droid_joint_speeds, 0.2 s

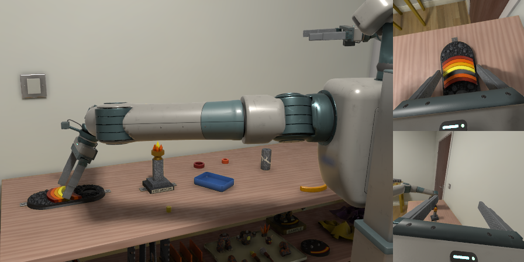R joints 84 40 -42 116 -81 45 1, 557 -8 543, 26 96 -7, 96 -26 8, 128. L joints 68 84 -78 76 -117 85 102, 433 858 38, -14 44 -89, 96 29 0, 112. Torso joints 633. Base. Camera -807 608 552, 96 -15 -25, -15 -99 2

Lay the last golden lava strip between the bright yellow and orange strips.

[0.00, 0.00, 0.00, 0.00, 0.00, 0.00, 0.00, 0.00, 0.18, 0.04, 0.17, 0.06, -0.05, 0.32, -0.15, 0.13, 0.000, 0.000, 0.000, 0.00]
